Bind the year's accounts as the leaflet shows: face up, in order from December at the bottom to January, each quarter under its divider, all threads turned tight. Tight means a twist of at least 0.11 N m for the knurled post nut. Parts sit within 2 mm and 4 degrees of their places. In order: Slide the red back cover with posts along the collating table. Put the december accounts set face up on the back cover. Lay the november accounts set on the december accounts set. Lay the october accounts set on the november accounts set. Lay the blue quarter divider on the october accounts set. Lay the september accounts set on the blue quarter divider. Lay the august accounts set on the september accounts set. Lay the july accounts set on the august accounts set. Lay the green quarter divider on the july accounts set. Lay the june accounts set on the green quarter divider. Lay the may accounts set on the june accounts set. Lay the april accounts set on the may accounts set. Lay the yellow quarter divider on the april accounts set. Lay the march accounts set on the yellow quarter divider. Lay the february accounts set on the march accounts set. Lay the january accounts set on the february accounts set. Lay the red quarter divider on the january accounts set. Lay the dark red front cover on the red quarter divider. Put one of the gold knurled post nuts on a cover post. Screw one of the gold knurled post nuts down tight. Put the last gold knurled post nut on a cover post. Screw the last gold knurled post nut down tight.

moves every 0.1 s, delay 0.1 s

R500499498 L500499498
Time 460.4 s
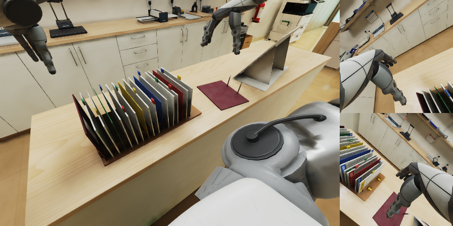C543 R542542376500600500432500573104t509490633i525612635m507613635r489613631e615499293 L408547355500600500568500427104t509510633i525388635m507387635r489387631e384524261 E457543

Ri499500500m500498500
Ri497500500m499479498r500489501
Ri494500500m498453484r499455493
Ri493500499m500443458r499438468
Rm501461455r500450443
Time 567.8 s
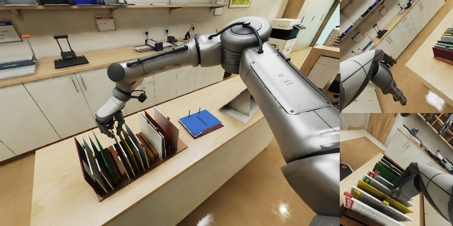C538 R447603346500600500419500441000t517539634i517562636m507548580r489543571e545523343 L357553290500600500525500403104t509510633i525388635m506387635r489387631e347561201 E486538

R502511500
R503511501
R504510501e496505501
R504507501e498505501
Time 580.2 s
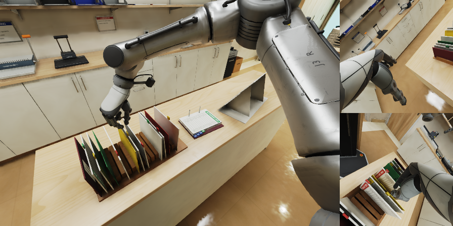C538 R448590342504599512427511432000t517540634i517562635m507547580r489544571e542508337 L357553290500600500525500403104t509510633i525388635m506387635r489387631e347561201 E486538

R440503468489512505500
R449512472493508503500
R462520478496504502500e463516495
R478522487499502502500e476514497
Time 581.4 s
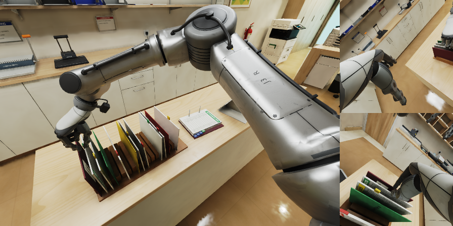C538 R424600330500600500419500441000t517540634i517562635m507547580r489544571e523517336 L357553290500600500525500403104t509510633i525388635m506387635r489387631e348560201 E486538

hold
R502499499
R503499499
hold
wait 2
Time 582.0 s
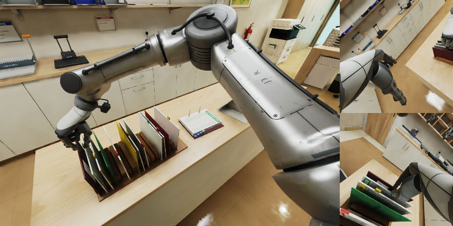C538 R424600330500600500419500441000t517540634i517562635m507547580r489544571e523517336 L357553290500600500525500403104t509510633i525388635m506387635r489387631e347560201 E486538

R501501499
R501504499
R502507500
R502510500
R502511499
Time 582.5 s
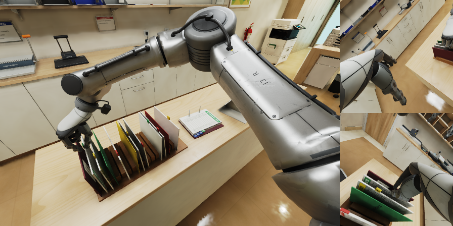C538 R424603330500600500419500441000t517540634i517562635m507547580r489544571e523519337 L357553290500600500525500403104t509510633i525388635m506387635r489387631e347560201 E486538

R502511499
R503510500
R504510501
R505507501e498505501
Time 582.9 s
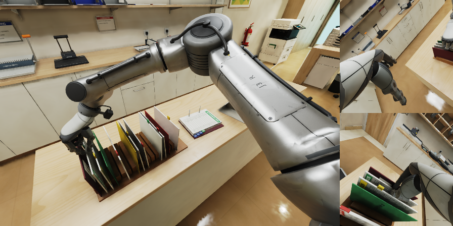C538 R425607330500600500419500441000t517540634i517562635m507547580r489544571e523522338 L357553290500600500525500403104t509510633i525388635m506387635r489387631e348560201 E486538

R504505501e498503500
hold
hold
hold
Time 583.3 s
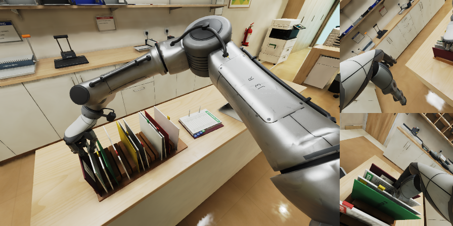C538 R425609331500600500419500441000t517540634i517562635m507547580r489544571e523522338 L357553290500600500525500403104t509510633i525388635m506387635r489387631e347560201 E486538

R502499499t500503500i500497500
Rt500504500i500496500
Rt501504500i501495500
Rt500501500i500499500
Rt502516494i503484493m500500499r500500498
